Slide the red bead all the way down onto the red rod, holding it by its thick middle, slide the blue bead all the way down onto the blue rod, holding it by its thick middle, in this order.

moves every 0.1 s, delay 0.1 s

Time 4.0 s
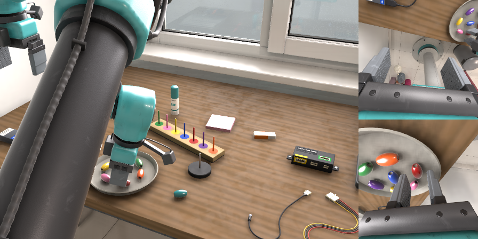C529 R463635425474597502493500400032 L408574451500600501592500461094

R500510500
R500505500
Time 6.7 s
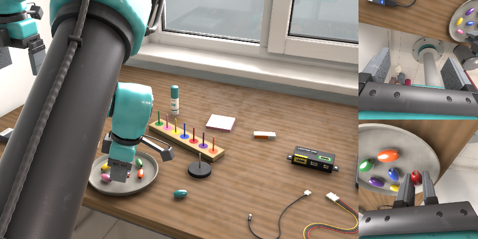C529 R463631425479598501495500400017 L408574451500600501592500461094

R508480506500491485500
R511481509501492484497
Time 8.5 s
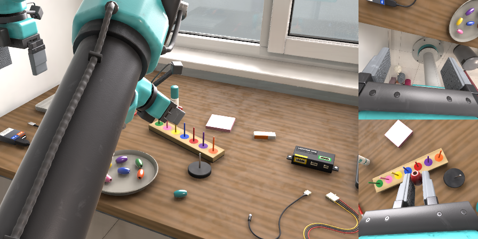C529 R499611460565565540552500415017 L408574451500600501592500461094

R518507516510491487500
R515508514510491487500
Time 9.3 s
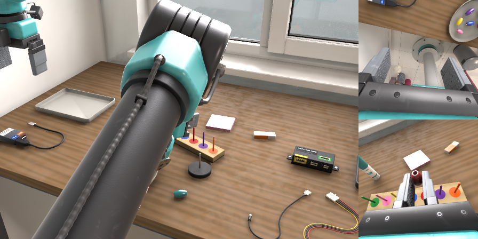C529 R509619469568528568571500429017 L408574451500600501592500461094

hold
hold
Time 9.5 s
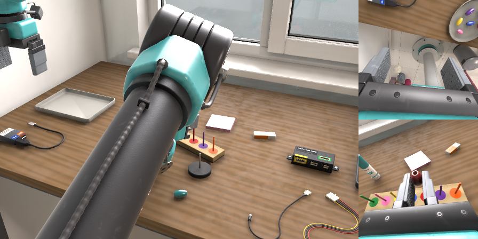C529 R509619469568525569572500430017 L408574451500600501592500461094

hold
R502504499500500500496
R503507498500500500509
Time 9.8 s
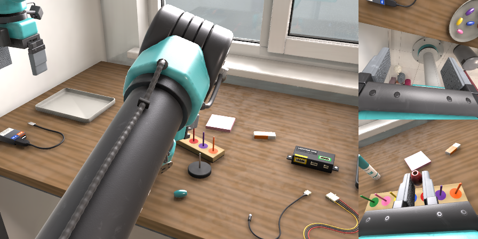C529 R509619469568525569572500430017 L408574451500600501592500461094

R503508498
R502507498
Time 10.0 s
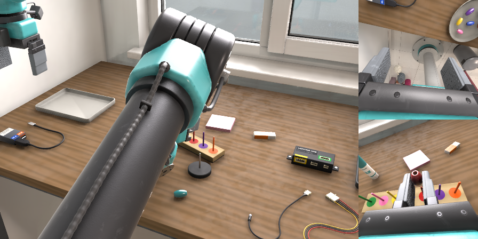C529 R510621469567525569572500430017 L408574451500600501592500461094

R501507499
R501506500
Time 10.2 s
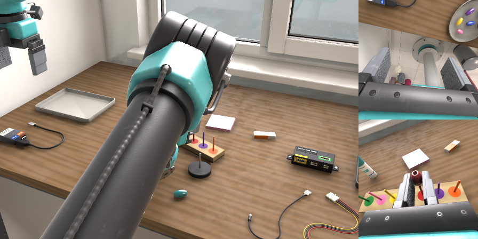C529 R510622468567525569572500430017 L408574451500600501592500461094

R501507500
R500507500
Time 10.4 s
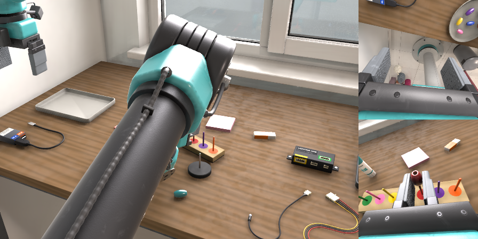C529 R510624468568525569572500430017 L408574451500600501592500461094

R499507500499500500500
R500507499498500502500
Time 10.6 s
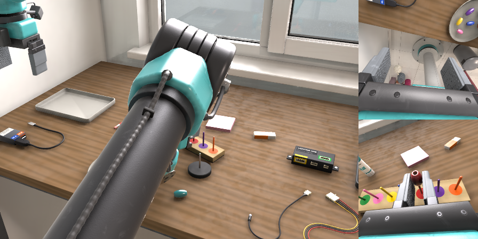C529 R510625468568525569572500430017 L408574451500600501592500461094

R500506499495500505500
R499504500492500508500
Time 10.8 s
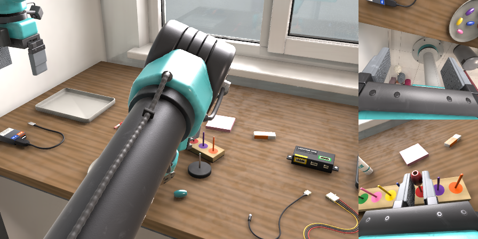C529 R510627468567528569572500430017 L408574451500600501592500461094

R498504500489500511500
R499504499487500512500
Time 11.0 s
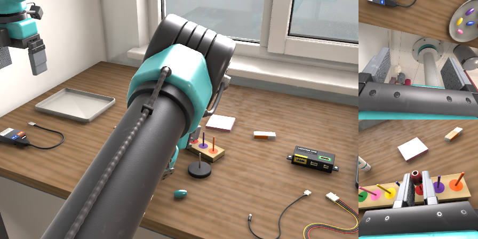C529 R510628468565537566572500430017 L408574451500600501592500461094

R499504498487500513500
R499504499487500514500
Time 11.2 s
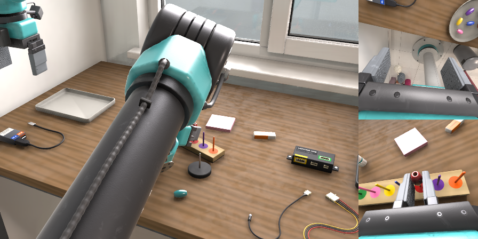C529 R510629468561550562572500430017 L408574451500600501592500461094

R499504499487500514500
R499505499487500513500
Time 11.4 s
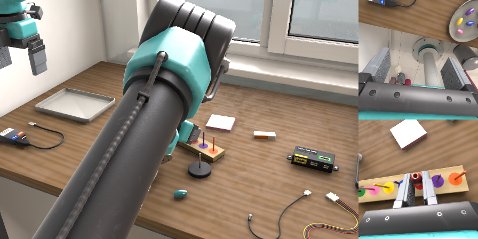C529 R509630467555562556572500430018 L408574451500600501592500461094

R499505499486500513500
R500504499486500513500
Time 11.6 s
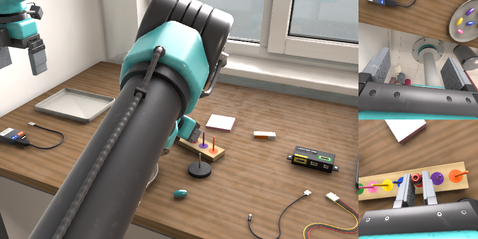C529 R509631467548572550572500430017 L408574451500600501592500461094

R500504499487500512500
R499504499488500512500
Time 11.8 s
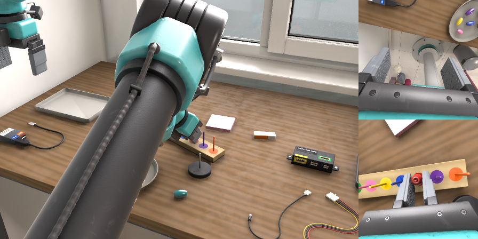C529 R509632467539583540572500431018 L408574451500600501592500461094

R499504498488501512500
R499503498488501511500
